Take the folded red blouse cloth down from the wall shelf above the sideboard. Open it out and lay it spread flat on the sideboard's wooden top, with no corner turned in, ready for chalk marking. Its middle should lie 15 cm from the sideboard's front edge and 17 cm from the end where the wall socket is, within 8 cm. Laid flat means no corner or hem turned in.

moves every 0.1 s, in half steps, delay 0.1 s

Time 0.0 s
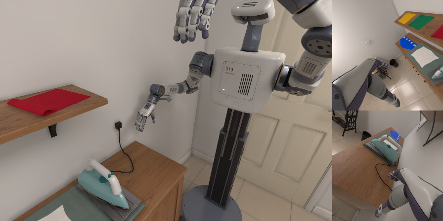C527 R480643479500600500441500419096t515488623i521606624m504606625r487607622l472604602e550604558 L517507356500600500558500581096t515512623i521394624m504394625r487393622l472396602e602502367

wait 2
R500500497 B500500499
B500500498
R499500494500498500500 B500500497
R497500493 B500501496
R499500492500498500500 B500501495
R500500490500498500500 B500501494
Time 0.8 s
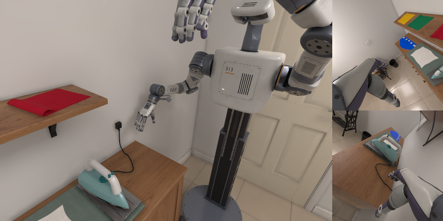C527 R480643479500600500441500419096t515488623i521606624m504606625r487607622l472604602e549605558 L516507356500600500559500581096t515512623i521394624m504394625r487393622l472396602e601502367

R498500489500496500500 B500501493
R496500488 B500501493
R496500485500496500500 B500501492
R497500483500496500500 B500501491
R498500482500496500500 B500501490
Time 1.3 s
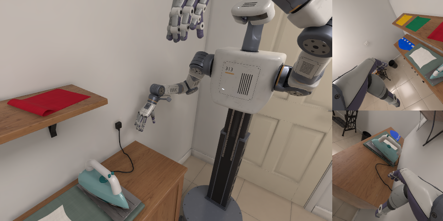C527 R480643479500600500441500419096t515488623i521606624m504606625r487607622l472604602e549606558 L514507358500600500561500579096t515512623i521394624m504394625r487393622l472396602e599502367

R498500482500496500500 B500501489
R498500479500494500500 B500501488
R496500478500494500500 B500502487
R494500477500494500500 B500502486
R494500474500494500500 B500502485
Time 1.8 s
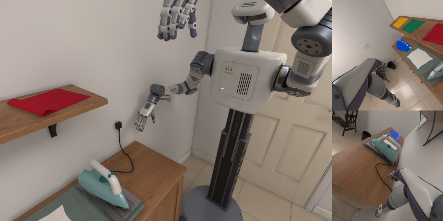C527 R480643479500600500441500419096t515488623i521606624m504606625r487607622l472604602e548607558 L509507362500600500564500576096t515512623i521394624m504394625r487393622l472396602e595502367

R495500472500494500500 B500502485
R495500472500494500500 B499502484
R495500472500492500500 B499502483
R495500472500492500500 B500502483
R493500468500492500500 B500502482
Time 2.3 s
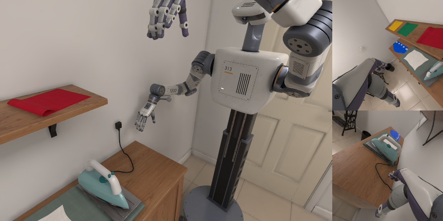C527 R480643480500600500441500419096t515488623i521606624m504606625r487607622l472604602e548609559 L504507367500600500569500572096t515512623i521394624m504394625r487393622l472396602e590502367

R493500465498492499500 B500503481
R493500465498492499500 B500503481
R494500464500492500500 B499503480
R494500464500492500500 B499502479
R494498464500490500500 B500503479
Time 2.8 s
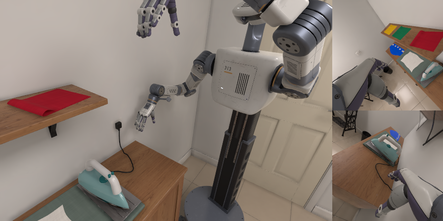C527 R480643479500600500441500419096t515488623i521606624m504606625r487607622l472604602e547611560 L498507374500600500574500567096t515512623i521394624m504394625r487393622l472396602e583502368

R492500463500490500500 B500503478
R492500460500490500500 B499503478
R492500460499490502500 B499503478
R493500461499490502500 B499503477
R493500458500490500500 B499503476
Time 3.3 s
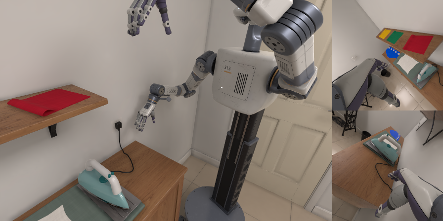C527 R480643480500600500441500419096t515488623i521606624m504606625r487607622l472604602e546612560 L491507382500600500579500561096t515512623i521394624m504394625r487393622l472396602e576502369

R491500457500490500500 B499503477
R489500456500490500500 B499503477
R491500457500490500500 B499503476
R492500455500490500500 B499503475
R492500455500490500500 B499503475
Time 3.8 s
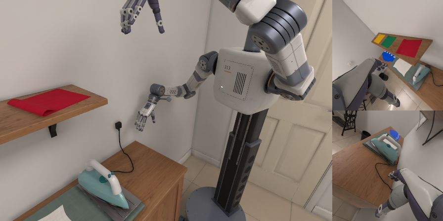C527 R480643480500600500441500420096t515488623i521606624m504606625r487607622l472604602e547614559 L485507393500600500584500554096t515512623i521394624m504394625r487393622l472396602e569502372

R489500456500488500500 B498503475
R491500454500488500500 B498503475
R491500454498490499500 B499503475
R491500454498490499500 B499503475
R489500453500488500500 B498503474
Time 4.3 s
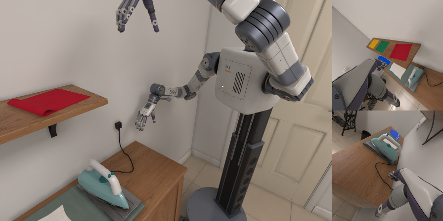C527 R480643481500600500440500420096t515488623i521606624m504606625r487607622l472604602e548617557 L480507404500600500589500545096t515512623i521394624m504394625r487393622l472396602e561502375

R491500454500488500500 B498503474
R491498454499490502500 B498503475
R491500454499490502500 B498503475
R491500454500490500500 B498503475
R489500453500490500500 B498503475
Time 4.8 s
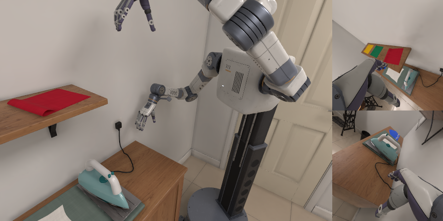C527 R480643481500600500440500420096t515488623i521606624m504606625r487607622l472604602e550619555 L476507416500600500593500536096t515512623i521394624m504394625r487393622l472396602e554502380

R488500455500490500500 B498503476
R489500456500488500500 B498503476
R489500456500488500500 B498503476
R489500456500490500500 B498502476
R491500454500490500500 B498502476
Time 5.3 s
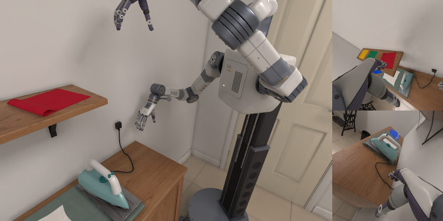C527 R481643481500600500440500420096t515488623i521606624m504606625r487607622l472604602e552620552 L474507427500600500596500528096t515512623i521394624m504394625r487393622l472396602e548502384

R489500456500490500500 B499503477
R489500456500490500500 B498503477
R489500456500490500500 B497502477
R492498460499492502500 B498502478
R490498461499492502500 B499502479
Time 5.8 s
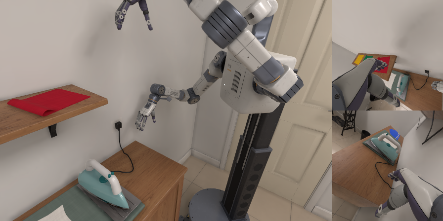C527 R481643481500600500440501420096t515488623i521606624m504606625r487607622l472604602e554620550 L472507439500600500598500519096t515512623i521394624m504394625r487393622l472396602e542502390

R489500460500492500500 B498502479
R489502460500490500500 B498502479
R490500461500490500500 B498502480
R492500463500492500500 B498501481
R493498465500492500500 B498502482
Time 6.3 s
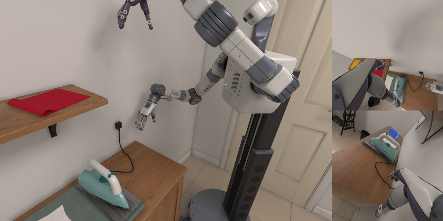C527 R480643482500600500440500420096t515488623i521606624m504606625r487607622l472604602e556620547 L472507450500600500599500511096t515512623i521394624m504394625r487393622l472396602e538502395

R491500467500492500500 B499502482
R491500464500492500500 B498501482
R491500467500494500500 B498501484
R494500471500494500500 B499502485
R492500473500494500500 B499501485
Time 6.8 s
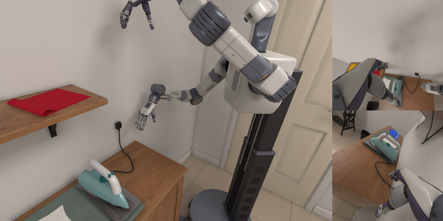C527 R481643482500600500440500420096t515488623i521606624m504606625r487607622l472604602e558619545 L472507460500600500600500504096t515512623i521394624m504394625r487393622l472396602e534502400

R492500473500494500500 B498501485
R494500474499494502500 B499501487
R494500477499494502500 B499501488
R494500477500494500500 B499501488
R493500478 B499501489
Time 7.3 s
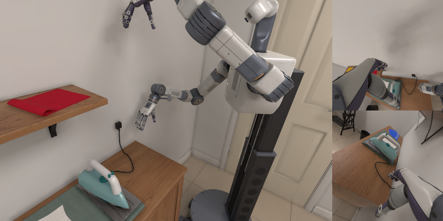C527 R481643482500600500440500420096t515488623i521606624m504606625r487607622l472604602e560619543 L473507467500600500600500499096t515512623i521394624m504394625r487393622l472396602e532502404

R495500479500496500500 B499500490
R495500482500496500500 B499500491
R496500485500496500500 B499501492
R496500485 B499501493
R496500488500498500500 B499500494
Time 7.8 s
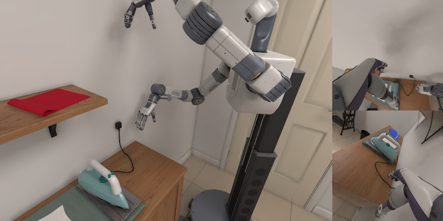C527 R481643482500600500439500420096t515488623i521606624m504606625r487607622l472604602e560618542 L474507472500600500600500496096t515512623i521394624m504394625r487393622l472396602e530502407

R498498489500498500500 B499500494
R497498493 B500501495
R497500493500498500500 B500500497
B500500498
R500500497
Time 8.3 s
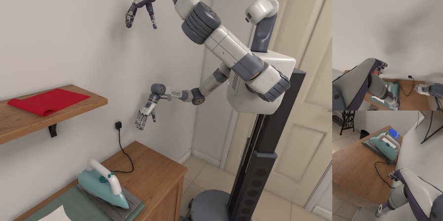C527 R481643482500600500439500421096t515488623i521606624m504606625r487607622l472604602e561618542 L474507474500600500600500494096t515512623i521394624m504394625r487393622l472396602e529502409

R500500497 B499500499
hold
hold
hold
hold
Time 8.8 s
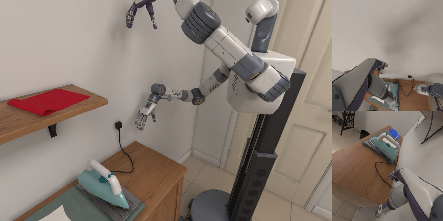C527 R481643482500600500439500421096t515488623i521606624m504606625r487607622l472604602e561618541 L475507475500600500600500493096t515512623i521394624m504394625r487393622l472396602e529502409

R503494500489510505500t500501500r500499500l500499500 L479518471t500497501i500503501m500503500r500503500l500502501
R509488501480520511500t500506502i500497501m500498500r500497500l500498501 L463534442t500493502m500502500r500506500l500504502
R512484504475526512500t500502501i500498501m500497500 L450544421t500496501i500504501m500504500r500504500l500503502
R512484501474528513500t500502501i500497501m500496500r500497500l500499501 L452542419t500494501i500504501r500506500l500504502
R512484501474528513500r500499500l500498501 L452544422t500482503i500511502m500507500
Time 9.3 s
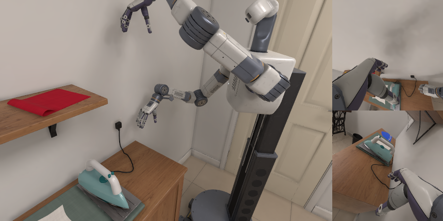C527 R482641482494599490431489428096t515491624i521604625m504605625r488604622l472603603e568621542 L469512466500600500600500493095t515507625i521398625m504396625r488398622l472399604e527506401

R513486502474528513500t500502500i500498500m500497500r500498500 L453544425t500496500i500505500m500505500r500505500l500501501
R513486502474526513500t500505501m500499500 L453544425t500499499m500505500r500505500e496530443
R513486502475526512500t500502500i500499500m500498500r500497500 L453544425i500499499m500505500r500505500l500505502e499528446
R512486501475526512500t500505501i500503499r500498500l500499501 L452544422t500501499i500502499m500505500r500505500l501504502
R510486500475526512500t500510502i500501500m500496500r500498500l500498501e560522481 L452544422t500497500i500504500m500505500r500505500l500505502
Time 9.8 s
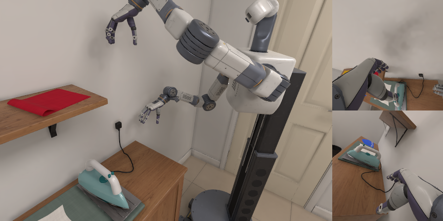C527 R484637482479593471420467451089t515495625i521597627m504601625r488601622l472601604e583628540 L457523447500600500600500493081t515500625i521405626m504404625r488405622l472403606e525515387

R510486500472524512500t500500499i500503499m500498500l500501500e556518483 L451544424499498502500t500496500i500504500m500505500r500505500l500503501
R510482500469522510500t500498499m500498500r500498500l500499501e550512491 L450542425t500495500i500505500m500505500r500505500l500504501
R508482499465516507500m500499500e542508493 L451542427m500505500r500505500l500505501
R506480499465512505500t500499499i500503498m500498500r500498500e533506494 L453542425t500491500i500509500m500505500r500505500l500507501
R504480498462508502500l500498501e529506494 L451546424t500496500i500505500m500505500r500505500
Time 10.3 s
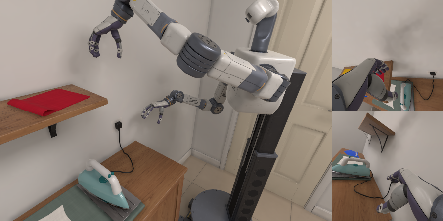C527 R486633481465583456416452475085t515497625i521596627m504598625r488599622l472600605e596632537 L446532430500600500600500494070t515496625i521411626m504411625r488412622l473410609e525522377

R504478498462506502500t500501500i500506498m500499500r500498500l500499501e525504496 L452544422t500491500i500505500m500505500r500505500l500505500
R504478498462506502500t500509501i500504499m500497500e521500508 L451544424t500497500i500505500m500505500r500505500l500504500
R504478498459508503500t500502500i501505498m500498500r500498500l500499501e520500509 L451542424t500491500m500505500r500505500l500504500
R505480496459506503500i501503498e520500507 L451544427t500497500i500505500m500505500r500505500l500504500
R505480496459506503500t500498500i500497499m500498500r500498500l500498501e519502501 L456540430t500496500i500505500m500505500
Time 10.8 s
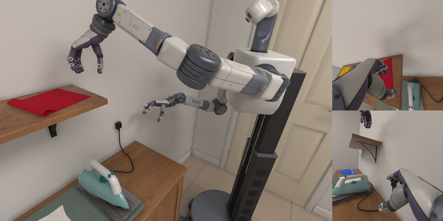C527 R487627480460564435416445498080t515501625i520596627m504595625r488596622l472597606e602633537 L434543411500600500600500494054t515488625i521419626m504419625r488420622l472419609e525529373

R503478495462506502500t500506501i500505499e516500502 L470528452502498501500i500502500m500501500
R503480495462508502500t500501500i500504498m500498500r500498500 Lt500487498i500507499m500503499
R505480496461508504500i500501499r500498500 Lt500496500i500503500m500501500
R505480496459506503500t500499499i500492499m500498500r500498500l500499500 Lt501488498i500507499m500505499
R505478496459506503500 Lt500505500i500497500m500501500
